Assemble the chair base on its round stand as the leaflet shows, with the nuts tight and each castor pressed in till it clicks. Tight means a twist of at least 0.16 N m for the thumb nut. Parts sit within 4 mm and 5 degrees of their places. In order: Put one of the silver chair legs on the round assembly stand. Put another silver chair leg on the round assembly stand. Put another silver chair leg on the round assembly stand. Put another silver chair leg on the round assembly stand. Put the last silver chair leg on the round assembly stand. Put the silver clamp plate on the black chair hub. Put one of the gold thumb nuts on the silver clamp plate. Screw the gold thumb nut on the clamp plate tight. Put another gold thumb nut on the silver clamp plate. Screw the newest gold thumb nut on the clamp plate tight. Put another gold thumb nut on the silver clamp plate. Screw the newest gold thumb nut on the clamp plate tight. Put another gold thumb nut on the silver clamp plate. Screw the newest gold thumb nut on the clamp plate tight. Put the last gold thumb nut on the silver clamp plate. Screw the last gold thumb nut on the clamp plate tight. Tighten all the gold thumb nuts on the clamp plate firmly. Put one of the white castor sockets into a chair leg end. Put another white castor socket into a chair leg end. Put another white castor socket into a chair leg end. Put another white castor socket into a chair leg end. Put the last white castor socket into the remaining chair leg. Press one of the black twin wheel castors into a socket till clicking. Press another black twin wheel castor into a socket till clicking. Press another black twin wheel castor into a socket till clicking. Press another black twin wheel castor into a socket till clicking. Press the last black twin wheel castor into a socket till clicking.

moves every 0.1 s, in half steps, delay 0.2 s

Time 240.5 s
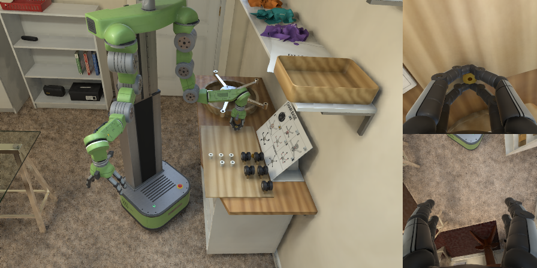C540 R413746447500600500598500479126t518426647i518574647m482574647r482426647e419701521 L578786609500600500405500532000t519503645i518496645m482496645r482503645e501731617

hold
L499502501
L499506501
L500510500
L500510500
L499508501
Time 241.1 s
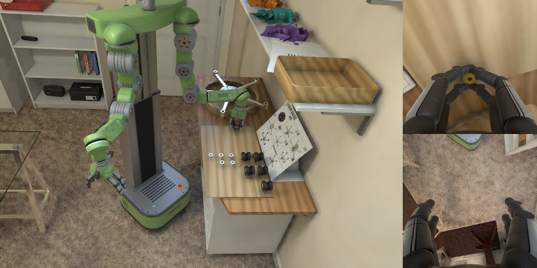C540 R413746447500600500598500479126t518426647i518574647m482574647r482426647e419701521 L578788609500600500405500532000t519503645i518496645m482496645r482503645e501731617

hold
L499500501
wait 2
Lt499500500i500502499m500502499r500498499
Lt499507501i500494501m500494501r500506501
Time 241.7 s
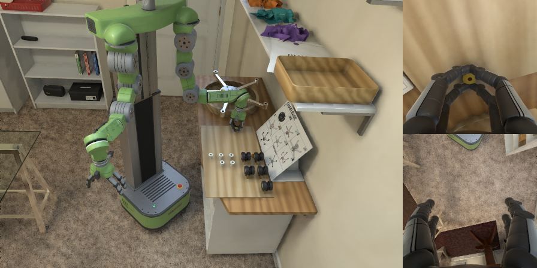C540 R413746447500600500598500479126t518426647i518574647m482574647r482426647e419701521 L578789609500600500405500532000t519503645i518496645m482496645r482503645e501731617

Lt499515501i500486501m500486501r500515501
Lt500516501i500483502m500484502r500517501
Lt500513500i500486501m500487501r500515500
Lt500506500i500493500r500507500
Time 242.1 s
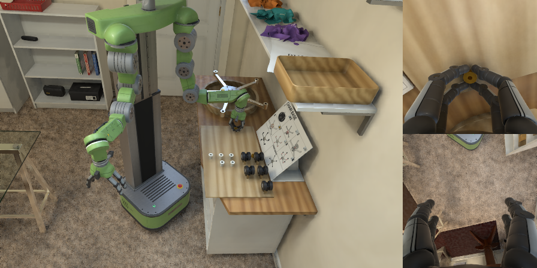C540 R413746447500600500598500479126t518426647i518574647m482574647r482426647e419701521 L578789609500600500405500532014t518516646i518486646m482486646r482514646e501731617

Lt500502500i500498500m500497500
hold
Lt500499500
L499498501
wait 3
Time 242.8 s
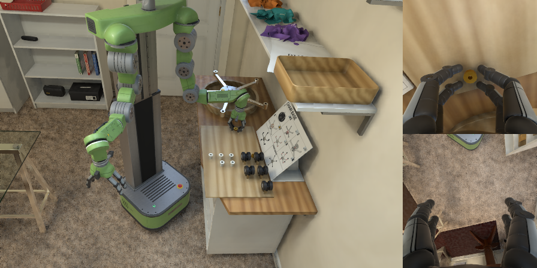C540 R413746447500600500598500479126t518426647i518574647m482574647r482426647e419701521 L578789609500600500405500532026t518521646i518479647m482479647r482521646e501731617

L499482501t500499500i500502500m500501500r500499500
L499464501t500496499i500507498m500507498r500494499
L499450501499504501500t500498500i500502500m500502500r500499500
L500446500499510501500t500498499i500503499m500503499r500498499
L500466500501516501500t500501501i500498501m500498501r500501501
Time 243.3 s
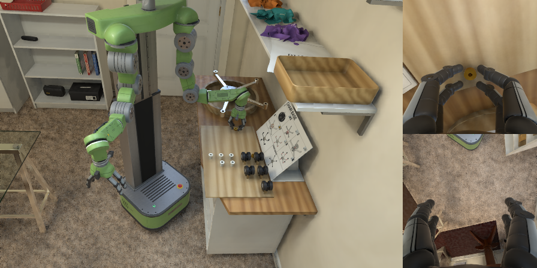C540 R413746447500600500598500479126t518426647i518574647m482574647r482426647e419701521 L577784609500600500405500532020t518519646i518483646m482482646r482519646e501730617

L501490501501518501500
hold
L499500501500504500500
L499500501
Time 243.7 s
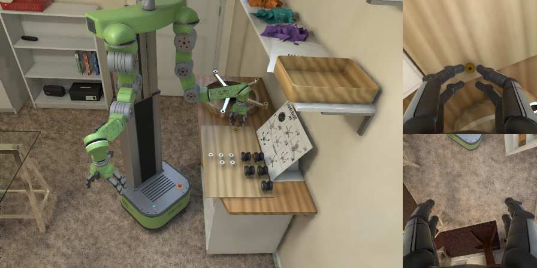C540 R413746447500600500598500479126t518426647i518574647m482574647r482426647e419701521 L578778608500600500410500543022t518519647i518482647m482481646r482519647e503730617

hold
L499500501
hold
hold
L499508501499518499500
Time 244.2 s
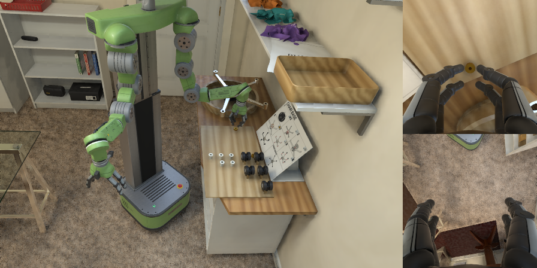C540 R413746447500600500598500479126t518426647i518574647m482574647r482426647e419701521 L578778608500600500410500543022t518519647i518482647m482481647r482519647e502730617

L497518503499534499500
L497532503500534500500
L499542501500528500500
L499542501500516500500
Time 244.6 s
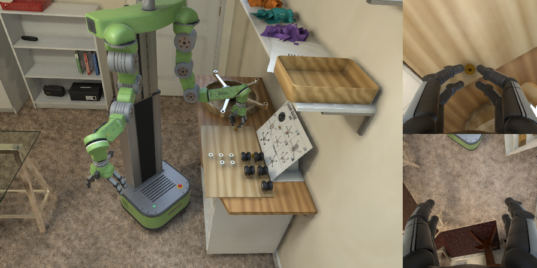C540 R413746447500600500598500479126t518426647i518574647m482574647r482426647e419701521 L577782609500600500419500559022t518519647i518482647m482481647r482519647e501730617

L499532501
L499516501499500499500
hold
hold
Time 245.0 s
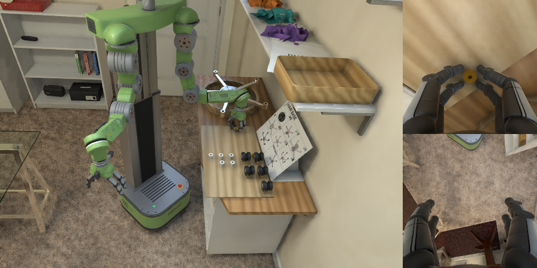C540 R413746447500600500598500479126t518426647i518574647m482574647r482426647e419701521 L577789609500600500424500565022t518519647i518482647m482481647r482519647e501731617

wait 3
Lt500494500i500505500m500505500r500495500
hold
Li500505500m500505500r500495500
Lt500494500i500505500m500505500r500495500
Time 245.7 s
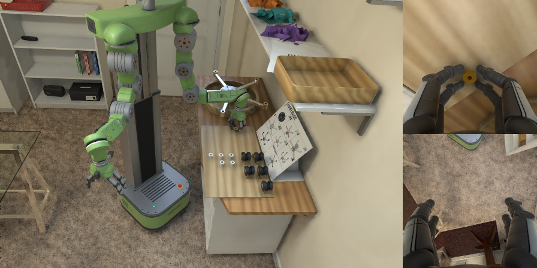C540 R413746447500600500598500479126t518426647i518574647m482574647r482426647e419701521 L577789609500600500424500565017t518517647i518483647m482483647r482517647e501731617

Lt500494500i500505500m500505500r500495500
Lt500494500i500505500m500505500r500495500
Lt500494500i500505500m500505500r500495500
Li500505500m500505500r500495500
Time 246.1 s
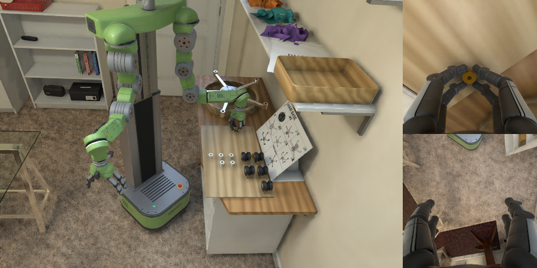C540 R413746447500600500598500479126t518426647i518574647m482574647r482426647e419701521 L577789609500600500424500565004t518509647i518489647m482489647r482511647e501731617

Lt500499499i500503499m500501499r500499499
Lt500496498i500506497m500506497r500494497
Lt500495497i500507496m500506497r500494497
hold
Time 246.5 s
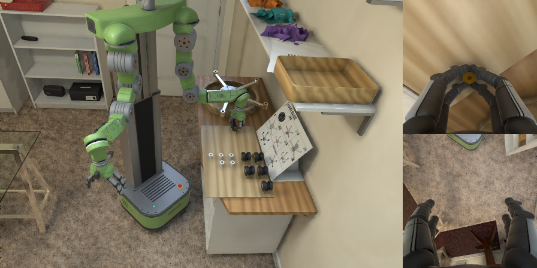C540 R413746447500600500598500479126t518426647i518574647m482574647r482426647e419701521 L577789609500600500424500565000t519506647i518493647m482492646r482508646e501731617

Lr500495498
Lm500505498
L500486500i500506498
L500462500
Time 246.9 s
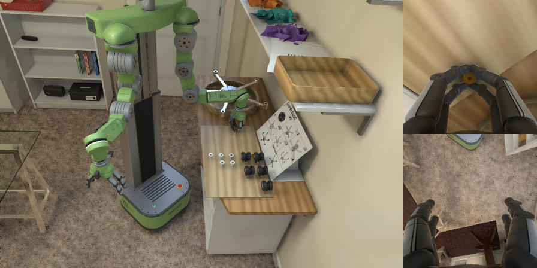C540 R413746447500600500598500479126t518426647i518574647m482574647r482426647e419701521 L577789609500600500424500565000t519506646i518493646m482493646r482506646e501731617

L497438520500490500500
L492420548500474500500
L487428579500454500500
L483454606501436501500
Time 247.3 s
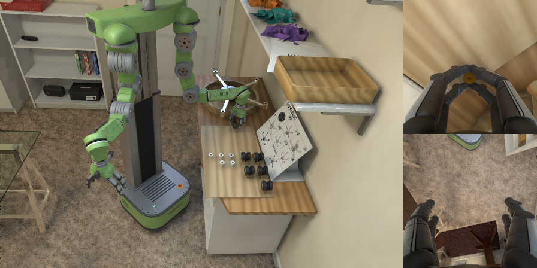C540 R413746447500600500598500479126t518426647i518574647m482574647r482426647e419701521 L577780611500600500420501560000t519506646i518493646m482493646r482506646e501730617

L480474623500428503500
L483480629500424503500
L486482629501426501500
L489480629503428500500
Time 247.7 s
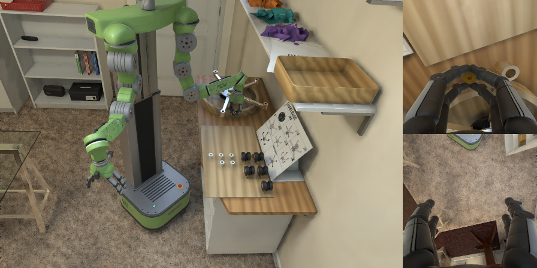C540 R413746447500600500598500479126t518426647i518574647m482574647r482426647e419701521 L573770634500600499402501517000t519506646i518493646m482493646r482506646e501729621

L490480630501430501500
L490482630501434501500
L487482630501438501500
L485484630501440501500
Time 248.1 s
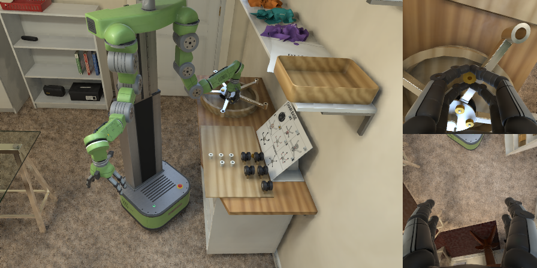C540 R413746447500600500598500479126t518426647i518574647m482574647r482426647e419701521 L571766662500600499406500465000t519506646i518493646m482493646r482506646e508727629

L482484630503442500500
L479484630504446501500
L477486626503450500500
L476490619503454500500
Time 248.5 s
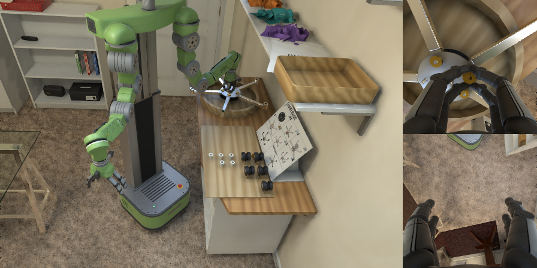C540 R413746447500600500598500479126t518426647i518574647m482574647r482426647e419701521 L568763689500600499430499428000t519506646i518493646m482493646r482506646e515723642

L480498598503462500500
L485512567503474500500
L492518537503486500500
L496510516
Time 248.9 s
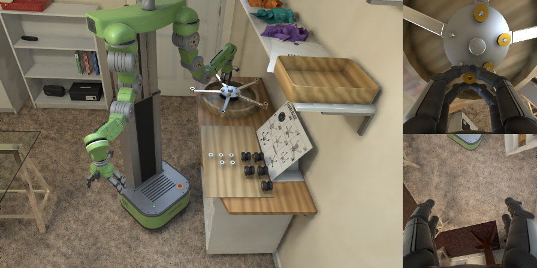C540 R413746447500600500598500479126t518426647i518574647m482574647r482426647e419701521 L563763714500600499457499410000t519506646i518493646m482493646r482506646e518718655

L499500504501498499500
L497500500
hold
hold
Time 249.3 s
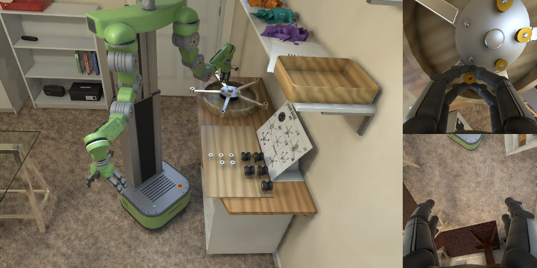C540 R413746447500600500598500479126t518426647i518574647m482574647r482426647e419701521 L563765716500600499459499409000t519506646i518493646m482493646r482506646e518717656

hold
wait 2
L497498497
hold
L499498499
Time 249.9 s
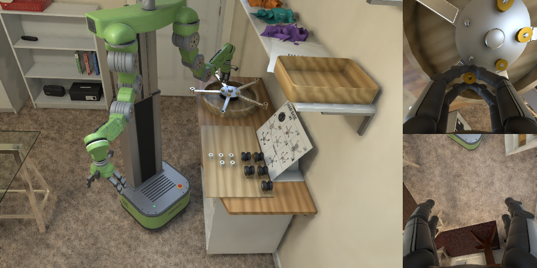C540 R413746447500600500598500479126t518426647i518574647m482574647r482426647e419701521 L563765716500600500459500409000t519506646i518493646m482493646r482506646e517717655

hold
hold
L507500496500486500500
L517502491501470501500
L522504488501464501500
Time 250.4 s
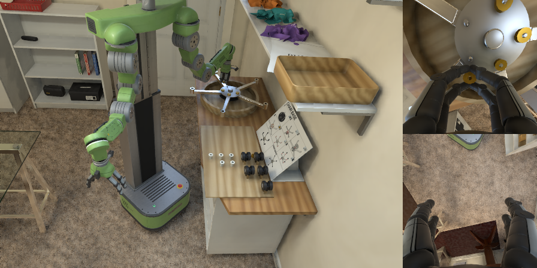C540 R413746447500600500598500479126t518426647i518574647m482574647r482426647e419701521 L564765715500600500463500407000t519506646i518493646m482493646r482506646e518717655

L524504487500462500500
L520508491500468500500
L515512493500476500500
L507516496501486499500
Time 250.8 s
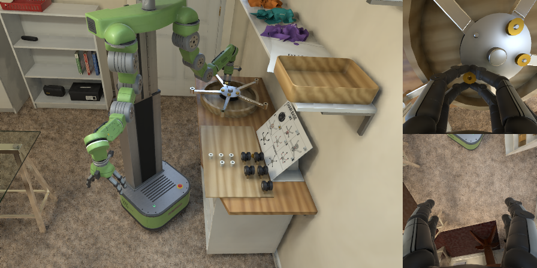C540 R413746447500600500598500479126t518426647i518574647m482574647r482426647e419701521 L569766713499600500489500401000t519506646i518493646m482493646r482506646e520717655

L499514499
L497510497t500496499i500505498m500504499r500496499
Lt500497499i500504498m500503499r500497499
hold
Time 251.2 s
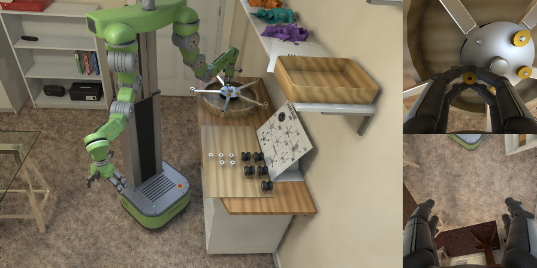C540 R413746447500600500598500479126t518426647i518574647m482574647r482426647e419701521 L570770712500600501495500400000t519506646i518493646m482493646r482507646e520717654

hold
L499504501499504499500t500494497i500508497m500507497r500493497
L499508501499508499500i500509496r500492496
L497506500500506500500t500494497m500508496
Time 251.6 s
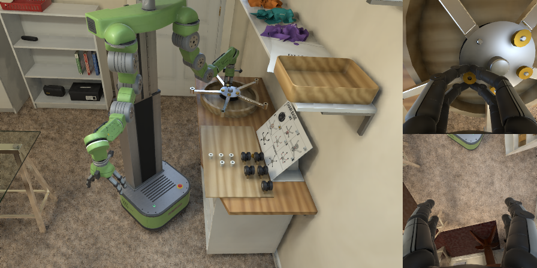C540 R413746447500600500598500479126t518426647i518574647m482574647r482426647e419701521 L570770712500600500494500400000t519505646i518493646m482493646r482507646e520717654

L500500500500510500500t500493497i500510496r500491496
L500500500500546500500t500494497i500509496m500507497r500492497
L500500500500586500500
L500498500500606500500t499493497i500510496m500506498r500493497
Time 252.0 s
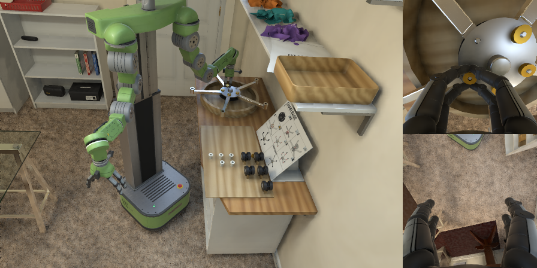C540 R413746447500600500598500479126t518426647i518574647m482574647r482426647e419701521 L569771712500600500477500403000t519505646i518493646m482496644r482504645e520717654

L500498500500610500500t499495498i500509496m500507497r500492496
L500498500500610500500t499494497i500510495m500508496r500490495
L500498500500610500500
L500498500500608500500i500510495m500508496
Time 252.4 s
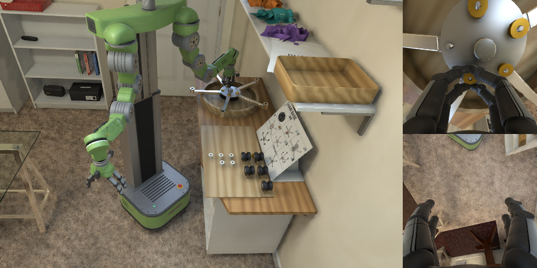C540 R413746447500600500598500479126t518426647i518574647m482574647r482426647e419701521 L570771712500600500414500450000t519502645i518496645m482497644r482505645e520717654

L500498500500608500500
L499498501500610500500
L499498501500610500500
L499498501500608500500
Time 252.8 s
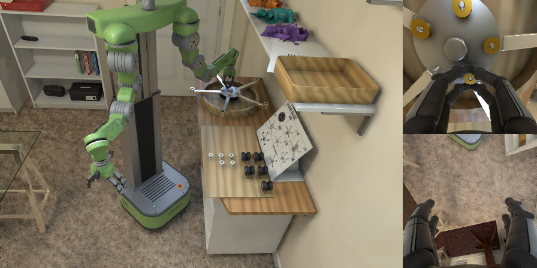C540 R413746447500600500598500479126t518426647i518574647m482574647r482426647e419701521 L570771712500600500404500529000t519502645i518496645m482498644r482505645e520717654

L500498500500608500500
L500498500500608500500
L499498501500608500500
L499496501500610500500
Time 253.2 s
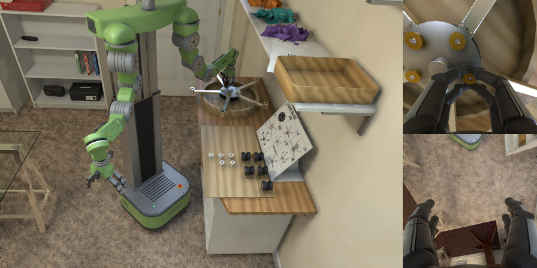C540 R413746447500600500598500479126t518426647i518574647m482574647r482426647e419701521 L569771712500600500465500594000t519502645i518496645m482497644r482505645e520716654

L500498500500610500500i500511495
L500498500500608500500e500502500
L500496500500608500500
L500496500500610500500
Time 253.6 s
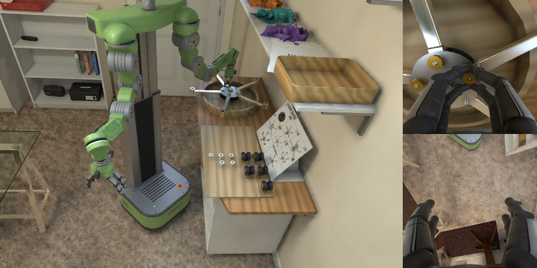C540 R413746447500600500598500479126t518426647i518574647m482574647r482426647e420701521 L569771712500600500536500593000t519502645i518495646m482497644r482504645e520716654

L500498500500610500500
L500498500500608500500
L500498500500608500500
L497498500500608500500
